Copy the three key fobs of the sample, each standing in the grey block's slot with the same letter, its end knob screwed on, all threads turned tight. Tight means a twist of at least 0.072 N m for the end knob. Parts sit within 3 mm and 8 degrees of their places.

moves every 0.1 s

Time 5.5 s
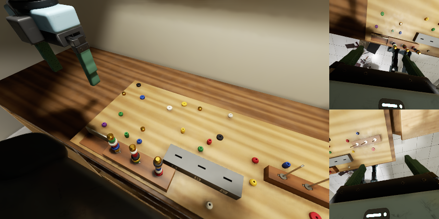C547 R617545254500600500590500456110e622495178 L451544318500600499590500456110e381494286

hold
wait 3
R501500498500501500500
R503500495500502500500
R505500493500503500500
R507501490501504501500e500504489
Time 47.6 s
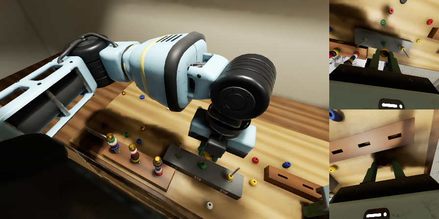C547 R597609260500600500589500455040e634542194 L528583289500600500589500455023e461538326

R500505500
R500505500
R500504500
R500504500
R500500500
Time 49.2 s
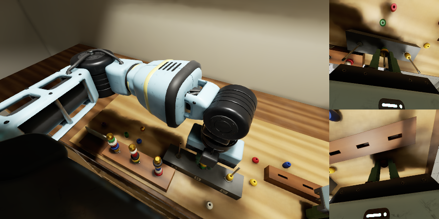C547 R597610260500600500589500455022e634543194 L528597289500600500589500455023e460546325

L500506500
R500499500 L500501500
R499492500 L500492500
R497484501 L500482500
R491474504 L500469499
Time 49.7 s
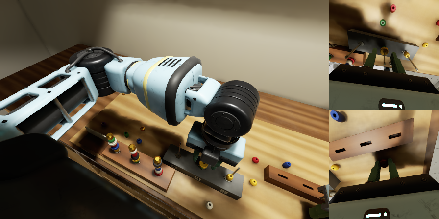C547 R596605260500600500589500455022e634542194 L528593289500600500589500455040e460545326

R483467508 L499461500e500476501
R474465512 L497462504
R466467516 L493469511
R460471518e493485540 L485480524
R458475520e489485544 L477489536
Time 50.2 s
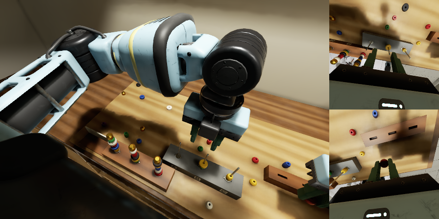C547 R579588268501600500589499455022e632535209 L524577296500600500589500455040e456535327

R456478521e485486546 L471498543
R455479521e481485546 L470503546
R455482520 L471508547
R455484521 L471510547
R454486521 L470513546
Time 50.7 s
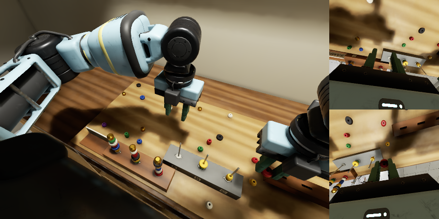C547 R555579279501600499589499455022e621529234 L508581321500600499589500455040e434539329

R453486521501500501500e468488539 L471513546e481505498
R453488521e464488536 L471514546e470506496
R454490521e463490535 L471515545e471506495
R453491522e459491533 L471515545
R453493521 L471517545
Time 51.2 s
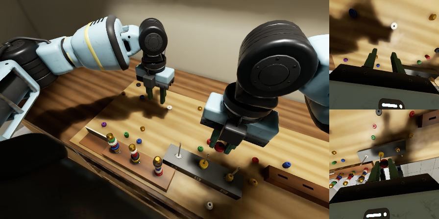C547 R530572290500600500589500455022e601522254 L492588346500600499589500455040e419541326

R456496519 L472518545
R460498518 L473518544
R469502514 L474519542
R479504510 L475518539
R488505506 L480515531e498502499
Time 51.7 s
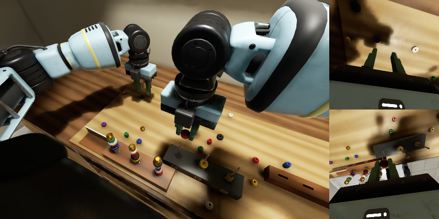C547 R513572297500600500589500455022e583522264 L479597366500600499589500454040e414545325

R494505503 L487511522
R499504501 L493508513
R500503500 L497507507
L499504503
hold
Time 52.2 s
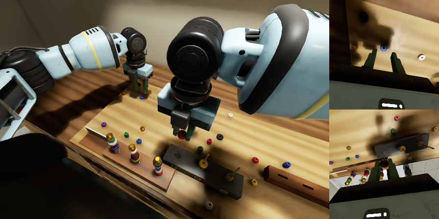C547 R512574298500600500589500455022e582523265 L475602373500600500589500455040e415546325

hold
hold
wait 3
R499507497 L500509500
R497514495 L499518501
R498515497 L499521501
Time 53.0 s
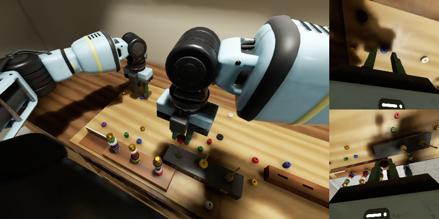C547 R511577297500600500589500455022e582524266 L474606373500600500589500455040e415548325

R500510500 L500518500
R502508501e500500501 L501514499
R502507502 L501508500
R501505501
R500504500 L500501500
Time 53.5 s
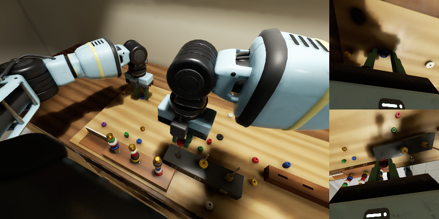C547 R512581297500600500589500455022e582526266 L474612373500600500589500455040e415551325

hold
hold
hold
R500516500 L499500501500500500479
R500531500
R500538500
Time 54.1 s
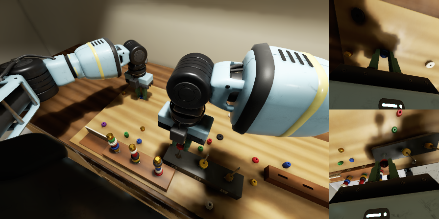C547 R512588297500600500589500455022e582530266 L474612374500600500589500454023e415551325

R500535500 L500500500500500500493
R500527500
R500516500500500500513
R500508500
R500502500
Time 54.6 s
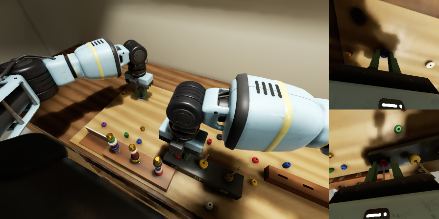C547 R511601297500600500589500455035e582537267 L474612374500600500589500454023e415551325

R500493500
R500482500e501487499 L500499500
R500470500e499479499 L501494498
R500461500 L504488494
R500459500 L511484485
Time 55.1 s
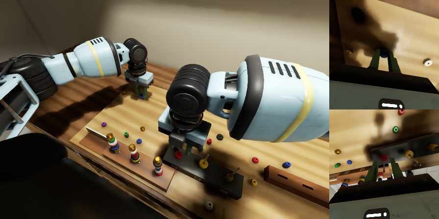C547 R511589297500600500589500455035e582530266 L475610373500600500589500454023e415550325

R501462500 L518483476
R507471499 L525481468e503492502
R516482499 L530481462e507491503
R531492498 L532482459
R543500497 L532482459
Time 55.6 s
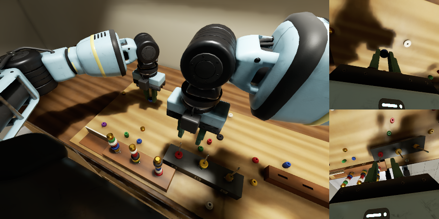C547 R519576297500600500589500455035e588524263 L489600355500600501589500455023e417546326

R550506497 L532483459
R552510497e538506476 L532484459
R553512497e537506473 L532484459e524493505
R552513496e535508473 L532484459e526493504
R552515496e532510472 L532485459e530494503
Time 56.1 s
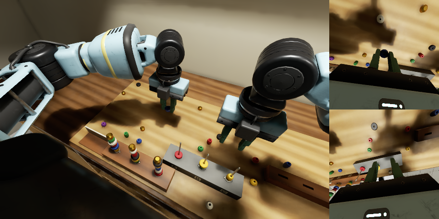C547 R546580295500600500589500455035e608527249 L506590333500600500589500455023e429543328

R552516497e529511471 L532486459e533493502
R552517497e526511471 L532486458e535492501
R551517497e523511471 L532485458
R551518496e520512472 L532486458
R551518496e517509473 L533486458
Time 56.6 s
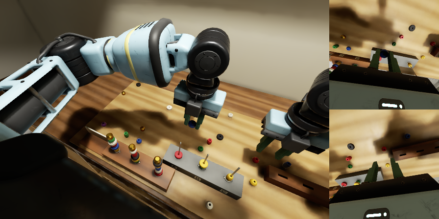C547 R574590294500600500589500455035e622534233 L523582310500600500589500455023e449539328

R548519496 L533487458
R543518497 L532487459
R534515498 L530489461
R524511499 L528490463
R514508499 L522493470
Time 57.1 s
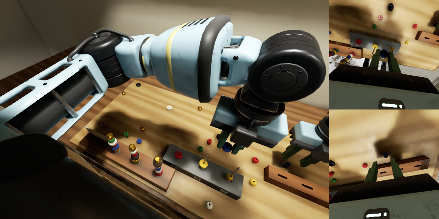C547 R595598293500600500589500455035e628538223 L540576289500600500589500455023e472535322

R507506499 L516496479
R503503500 L510499487
L506500493
R500501500 L503501497
hold
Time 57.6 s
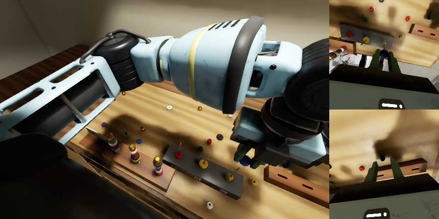C547 R597600292500600500589500455035e628539222 L545575282500600500589500455023e479534318

L500501500
hold
hold
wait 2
L499508497
L499516495
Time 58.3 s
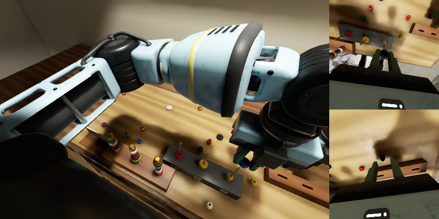C547 R597600292500600500589500455035e628539222 L545578281500600500589500455023e479535318

L499515497
L500510500
L500508502
L501507503
L501505502
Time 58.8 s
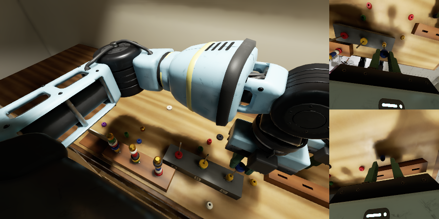C547 R597600292500600500589500455035e628539222 L545583281500600500589500455023e479538318

L500504500
hold
hold
hold
L500511500
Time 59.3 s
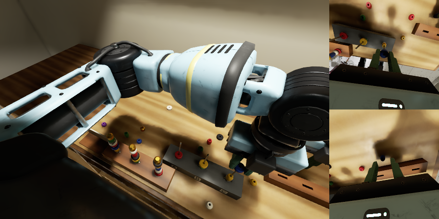C547 R597600292500600500589500455035e628539222 L545584281500600500589500455023e478539319

L500522500e500509500
L500527500e498511501
L500525500
L500518500
L501511500500499500513
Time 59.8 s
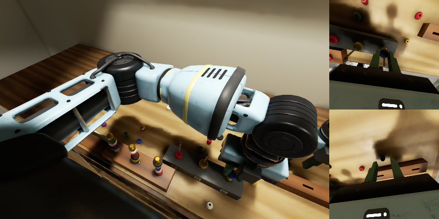C547 R597600292500600500589500455035e628539222 L545596281500600500589500455023e478544319

L500506500
R500500500 L500502500500500500500
L500493500
L500484500
L499474499
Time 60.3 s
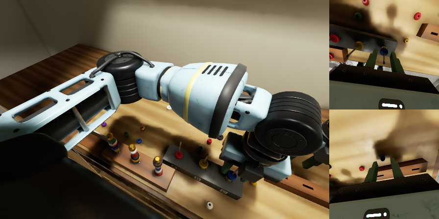C547 R597600292500600500589500455035e628539222 L545592281500600500589500455036e478544319

L498466498
L496466496
L493472492
L488487487
L484502483e496498502
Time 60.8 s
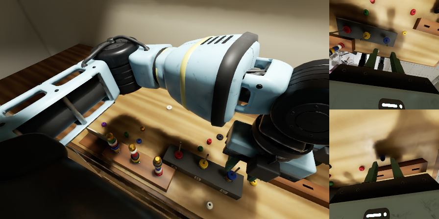C547 R597600292500600500589500455035e628539222 L541580276500600500589500455036e478537319

L481520482500500500500
L480531481
L482537482
L487535485
L491529490
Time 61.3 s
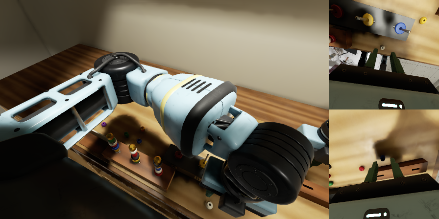C547 R597600292500600500589500455035e628539222 L532596267500600500589500455036e476545320

L495521495
L498514498
L499509499
L500504500
L500502500
